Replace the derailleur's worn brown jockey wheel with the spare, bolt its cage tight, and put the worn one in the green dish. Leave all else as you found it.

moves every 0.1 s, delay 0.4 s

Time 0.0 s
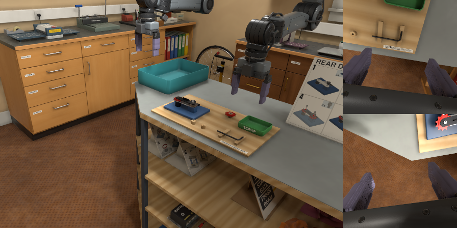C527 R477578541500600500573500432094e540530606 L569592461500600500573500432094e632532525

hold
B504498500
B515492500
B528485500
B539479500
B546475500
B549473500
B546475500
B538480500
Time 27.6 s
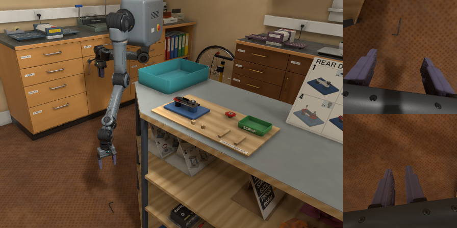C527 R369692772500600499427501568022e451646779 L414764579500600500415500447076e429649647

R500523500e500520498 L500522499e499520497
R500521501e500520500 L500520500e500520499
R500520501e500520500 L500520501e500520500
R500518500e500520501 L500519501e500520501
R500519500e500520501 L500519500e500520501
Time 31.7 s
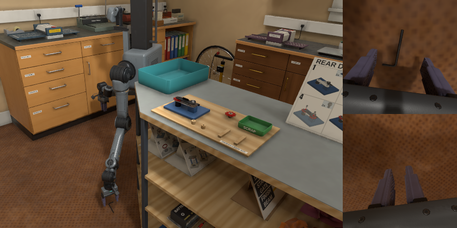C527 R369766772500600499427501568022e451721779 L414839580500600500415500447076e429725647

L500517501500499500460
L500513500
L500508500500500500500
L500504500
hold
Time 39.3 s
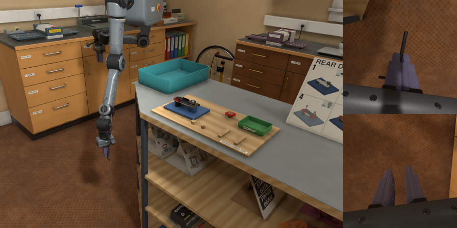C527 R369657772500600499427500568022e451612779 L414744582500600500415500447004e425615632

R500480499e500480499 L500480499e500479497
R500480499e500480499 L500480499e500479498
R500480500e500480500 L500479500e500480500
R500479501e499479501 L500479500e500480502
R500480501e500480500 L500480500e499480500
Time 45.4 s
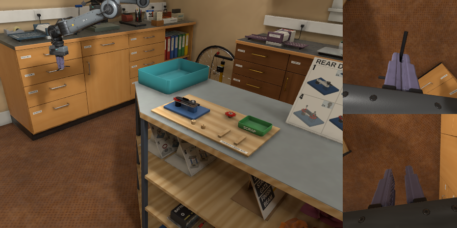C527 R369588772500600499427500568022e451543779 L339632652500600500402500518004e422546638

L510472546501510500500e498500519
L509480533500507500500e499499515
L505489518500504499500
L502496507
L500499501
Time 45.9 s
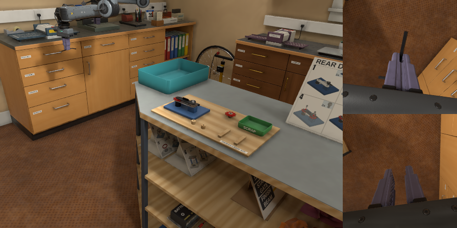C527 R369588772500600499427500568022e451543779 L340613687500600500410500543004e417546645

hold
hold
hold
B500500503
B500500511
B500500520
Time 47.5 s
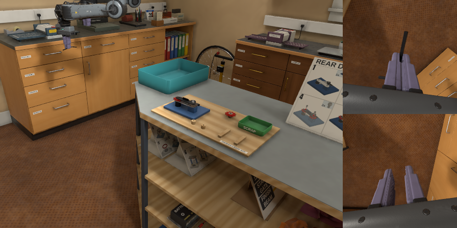C527 R353588747500600500412501547022e431543775 L348609664500600500403500523004e432545641

B500500580
B500500580
B500500580
B500500579
B500500577
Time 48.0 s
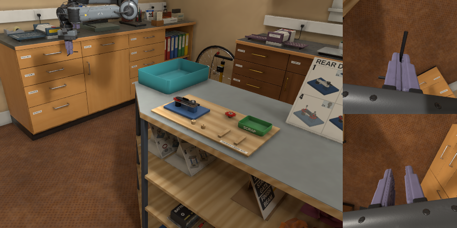C527 R345588718501600500403501522022e415543767 L361609637500600500400500496004e446545637

B500500574
B500500570
B500500565
B500500560
B500500554
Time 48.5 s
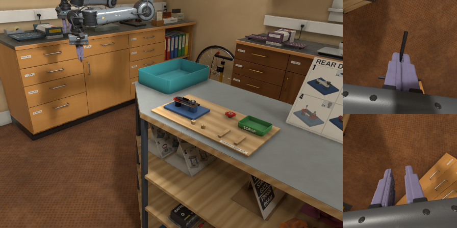C527 R345588683501600500400501492022e396543751 L385609610500600500406500466004e466545636

B500500547
B500500540
B500500532
B500500524
B500500515
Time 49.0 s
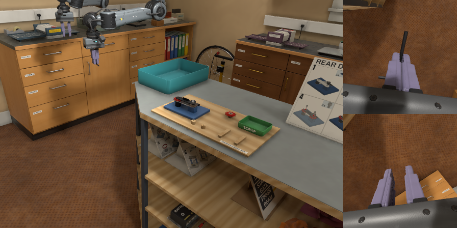C527 R353588655501600500405501468022e385543732 L409609595500600500417500444004e483545641

B500500507
B500503501
B500508499
B500515500
B500522501
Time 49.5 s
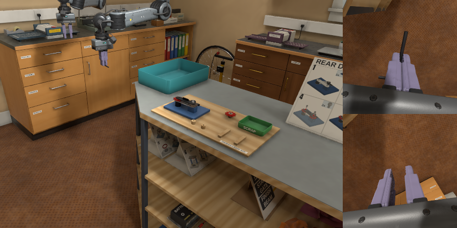C527 R357588647501600500408501460022e383543726 L418609592500600500422500438004e488545643

B500528501
B500534500
B500540500
B500546500
B500551501
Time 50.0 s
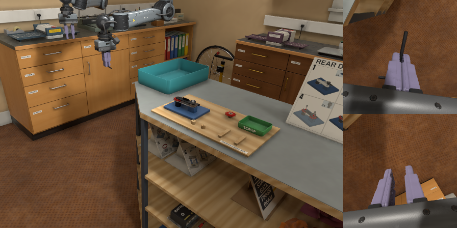C527 R362588642501600500408501460022e387543722 L424609587500600500422500438004e493545639

B500555501
B500558501
B500562500
B500565500
B499568501
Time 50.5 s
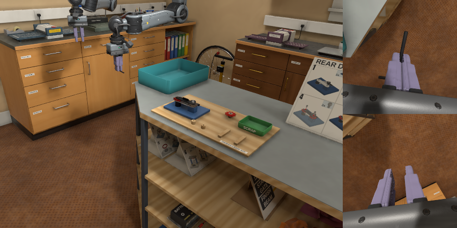C527 R383588623501600500408501460022e409543702 L445609568500600500422500437004e515545620

B499570501
B500571501
B500571501
B500570501
B500570500
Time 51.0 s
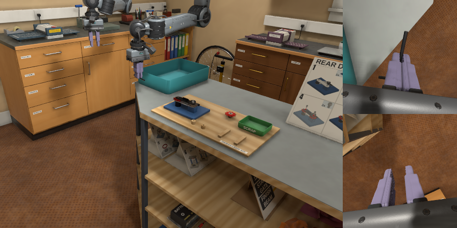C527 R408588602501600500409501460022e431543683 L470609546500600500422500437004e537545601

B500569500
B500566501
B500563501
B500560500
B500557500
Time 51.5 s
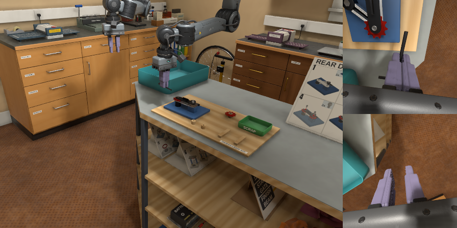C527 R438588575501600500409501459022e461543657 L500609520500600500422500437004e567545575

B500553501
B500548501
B500542500
B500536500
B500530500
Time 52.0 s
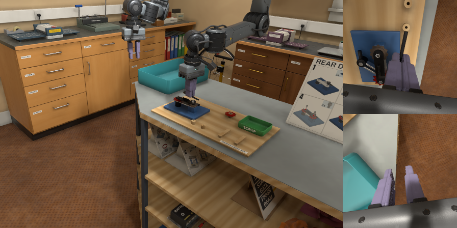C527 R464588553501600500409501459022e487543634 L525609498500600500422500437004e593545552

B500524500
B500518500
B500512501
hold
hold
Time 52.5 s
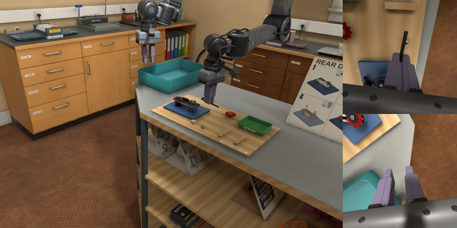C527 R480588538501600500409501459022e505543617 L542609483500600500423500437004e612545536

hold
hold
hold
hold
hold
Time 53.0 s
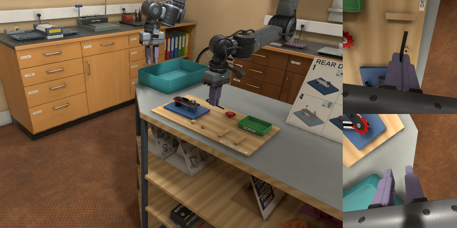C527 R482588536501600500409500459022e508543615 L544609482500600500423500437004e614545534

R503500497500491500500 L495499501496501505500
R506501494500481500500 L489498503491502511500
R509502491500471500500 L484497506487504516500
R510501488500463500500 L479496508484505521500
R511501486500460500500 L476495511483505524500e557487467
R512502487500459500500 L476494512483505526500e545485470
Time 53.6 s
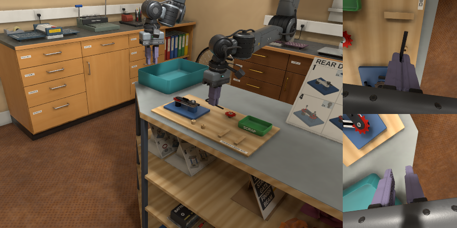C527 R483588535501600500413500450022e509543614 L542609482495600496422493438004e620546533

R512502487500459500500 L476493513483506527500e531488481
R511501487499459500500 L477491512483506527500
R511501486499459500500 L478490511483505526500
R511501487500459500500 L478490512483504526500
R511501487500459500500 L478490513484505527500
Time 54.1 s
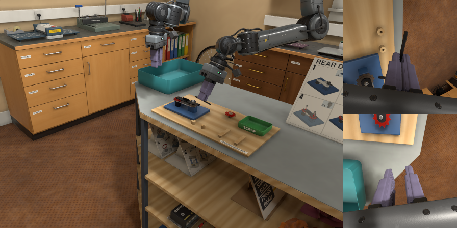C527 R489589529501600501461501408022e514544611 L532606486459587472428450451004e641541521

R511501487500459500500 L479489513485505527500
R512501486500459500500 L481489513486505526500
R512501486499459500500 L482489513487504525500
R511502486499458500500 L486491510490503520500
R512502487500459500500 L491494508494503513500
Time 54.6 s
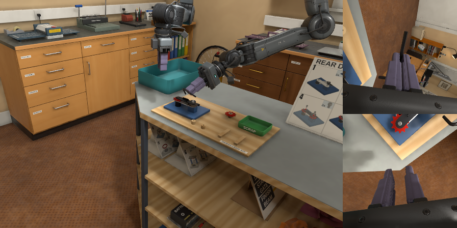C527 R495590522500600501538500408022e519544607 L519601493421545458461411478004e644541523

R512501487500459500500 L496498503497502506500
R512501486500459500500
R511502487500460500500
R510501488500463499500
R508501491500472499500
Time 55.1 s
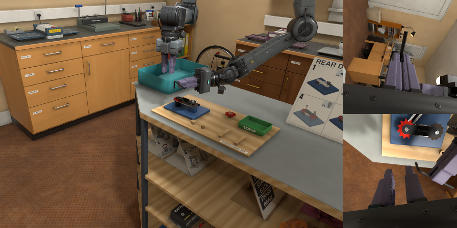C527 R501591514500600500593500463022e523543602 L511596499409502459498400499004e633545530

R506500494500481500500
R503500497500490500500
hold
hold
hold
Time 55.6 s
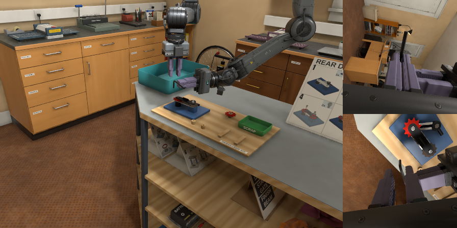C527 R507591507500600500593500536022e525541595 L511596499409500460500400500004e632545530

R499503500
R499508500
R499514501
R500518501
R500515500
R500509499
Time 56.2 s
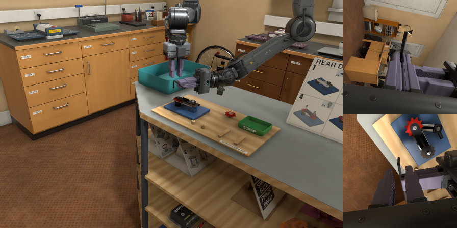C527 R508592507500600500591500541022e525541595 L511597499409500460500400500004e632545530

R500504499 L500499500
hold
hold
R500500501499500500478
hold
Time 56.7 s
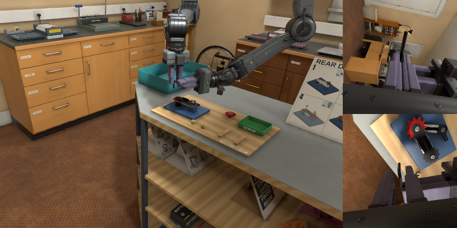C527 R507599507500600500591500541022e524541595 L511597499409500460500400500004e632545530

R500501500
hold
hold
hold
hold
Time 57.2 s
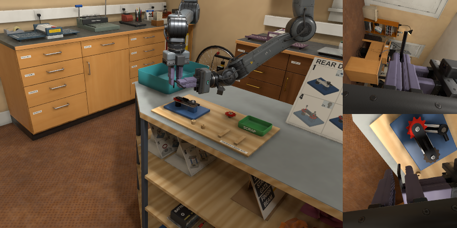C527 R508600507500600500591500541022e524541596 L511596499409500460500400500004e632545530

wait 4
Re497498496
R501500500500502500500 L500500501500500500515
R504500501500509500500
R510500503500519500500 L502500501
R515500504500530500500 L511500505
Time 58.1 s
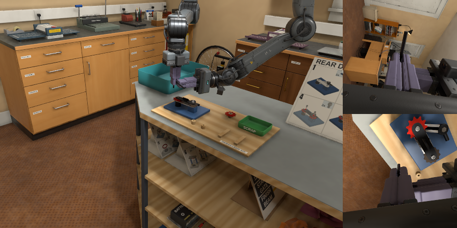C527 R508600507500600500591500541004e523541595 L511596499409500459500400500004e632545530

R519500506500537500500 L520501507501499499500
R520500506500541500500 L526506498505499490500
R519500505500542500500 L527511485509500479500
R519501505500542499500 L524512472512500473500
R517503505500542499500 L521512469514500471500
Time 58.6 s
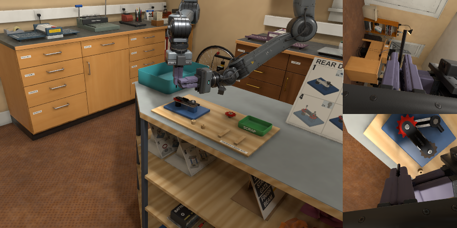C527 R511600508500600500599500515004e525542597 L513596500409500460500400500017e634545530

R514506505500542500500 L520512470514501470500
R512508503500541500500 L521513469514501470500
R508512503500541500500 L522512468514500469500
R505515502500541500500 L523511469514500469500e484487464
R502516501500538500500e505500499 L523510471513500471500e474492469
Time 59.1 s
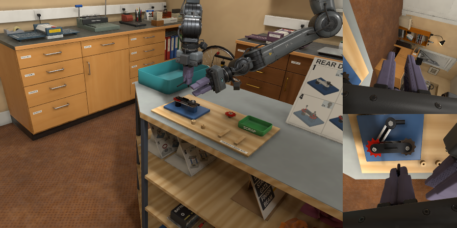C527 R521600511500600500579500439004e528543601 L526602491417541463463409482019e650538518

R501515500500534500500 L523509471512500472500e463496474
R499513501500528500500 L522509473513500473500e450497476
R500510499500521500500 L522507473514500472500
R500506499500512500500 L519505478512500476500
L512503486509500483500
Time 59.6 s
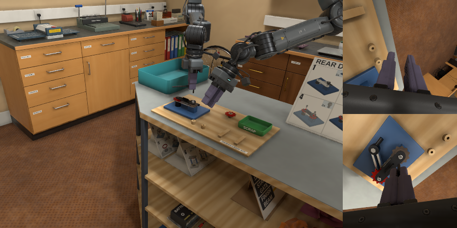C527 R526607512500600500513500401004e530543601 L538608474454586479421450465019e646530499

R500500501500501500500 L507502495505500490500
L502501500502500496500
hold
hold
R500500500 L499500500
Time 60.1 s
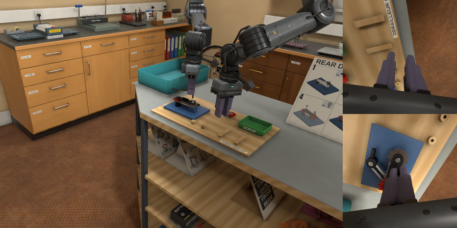C527 R525612512500600500480500402004e533543600 L549611461496600498409496459019e620527489

hold
hold
L499500500
hold
hold
R501505500500501500500
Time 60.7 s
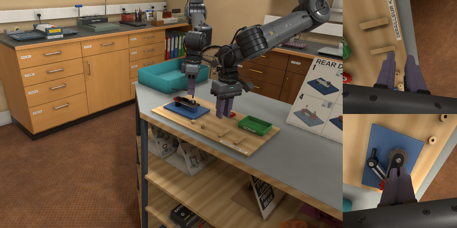C527 R525612512500600500480500402004e533543600 L549611461500600500409499459019e617526488

R502510500500502500500
R502509500500502500500
R501505500e498501502
R499504500
R499504500
hold
R500501500
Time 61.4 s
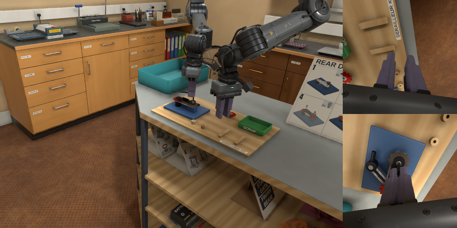C527 R526615512500600500478500403004e534543599 L549611461500600500409499459019e617526488

hold
hold
R500500499500494500500 L500500500500509499500
R500500499500488500500 L500500500500520499500
R500500498500485500500 L500500500500530500500
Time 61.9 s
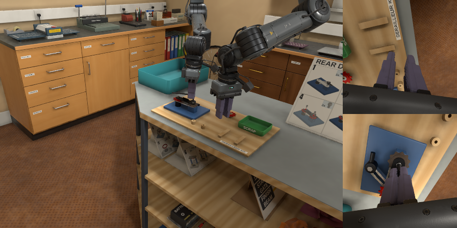C527 R526617512500600500477500403004e533543599 L549611461499600500409499459019e617526488

R500500498500483500500 L500500500501537500500
R500499498499480500500 L500499499500541500500
R500499498500476500500 L500499499500542500500
R500499497500472500500 L500500501500542500500
R501500497500468500500 L500500499500541500500
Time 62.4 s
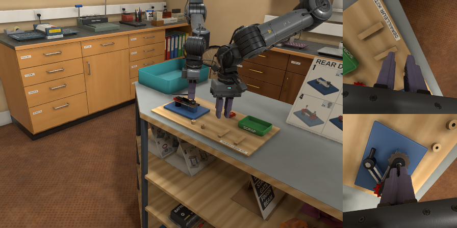C527 R526617512500600500495500400004e533543599 L549611461500600500400500494019e617524486

R501499497500462500500 L501500500501541500500
R502499497500456500500 L500500499500538500500
R503500497500450500500 L501500500500530500500
R503500497500446500500 L500500501500520500500
R504500498500445500500 L500500500500510500500
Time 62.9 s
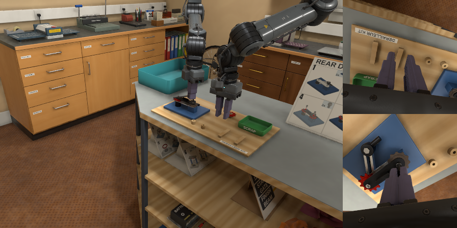C527 R526617511500600500553500415004e529543599 L549611461500600500431500573019e616518480

R504500499500445500500e485496491
R504500500500445501500
R504500501500445500500
R503500502500444500500 L500500500
R503500502500444500500
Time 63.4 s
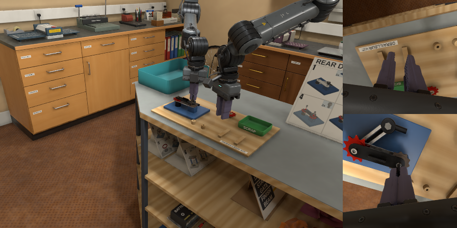C527 R528616510500600500600500501004e523542596 L549611461500600500459500591019e616516478

R502500503500445500500
R502500503500445500500
R501500504500444500500
R500500504499444500500
R499500504499444500500
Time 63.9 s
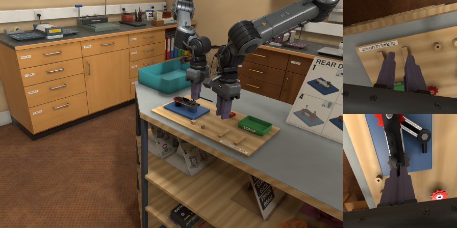C527 R530616511500600500547500588004e515538590 L549611461500600500459500591019e616516478

R498500503500445501500
R497500503500445501500
R497499502500444500500
R496499501500444500500
R496499501500445501500
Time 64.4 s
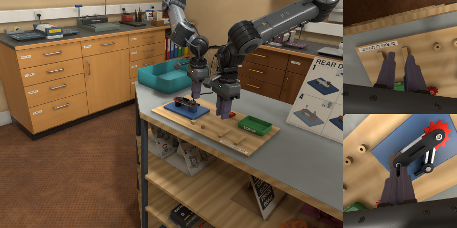C527 R530616513500600499454501589004e505533584 L549611461500600500459500591019e616516478

R496499500500445501500
R496499499500444500500e490486490
R496499498500444500500
R496499497500445500500
R497499497500444500500
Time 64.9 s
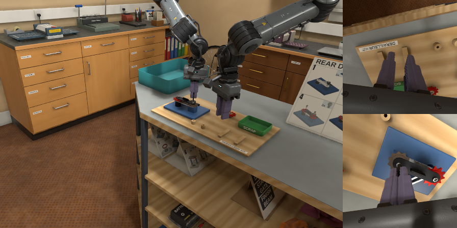C527 R528616514500600500400500502004e496524577 L549611461500600500459500591019e616516478

R498499496500446500500
R498499497500455500500
R499500497500466500500
R499500498499481500500
hold
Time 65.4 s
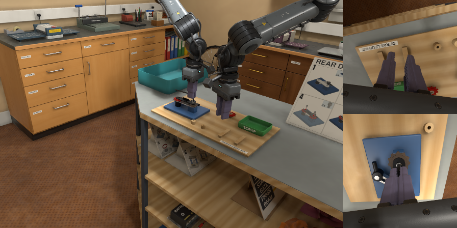C527 R526616513500600500451500413004e491515570 L549611461500600500459500591019e616516478

R500499500
R500499500500500501500
hold
hold
R500496500
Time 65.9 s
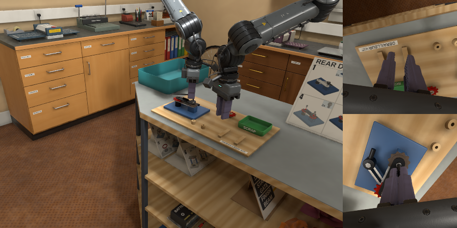C527 R526616512501600499491500400004e490511566 L549611461500600500459500591019e616516478

R499492500500502500500
R495489502500509500500
R490489504500519500500
R481492507500530500500
R474496509500538499500 L499500502500502500496
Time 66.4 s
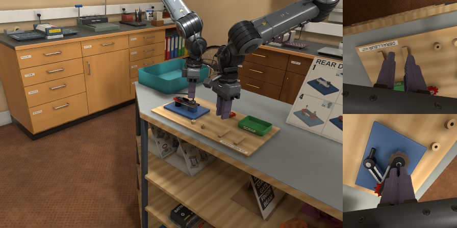C527 R526615512500600499491499400004e490510566 L549611461500600500459500591019e616516478

R469499510500541499500e484510524 L495500512500510500500
R469499510500542500500 L490500523500520500500
R469499511500542500500 L485500536500531500500e492505505
R469499510500542500500 L481500545500539500500
R469499511500543500500 L479500550500542500500
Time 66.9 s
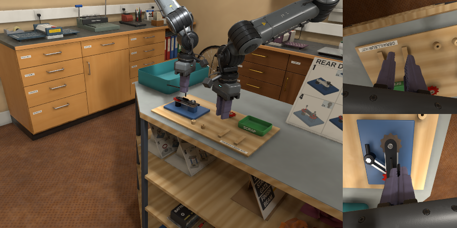C527 R514611516500600499437500423004e481512575 L548611463500600500465500594017e616516478

R470499511500543500500 L478500550500543500500
R469499510500542500500 L479500550501543500500
R469499511500542500500 L479500549501543500500
R469499510500543500500 L480500547500542500500
R470499511501542500500 L482502544500539500500
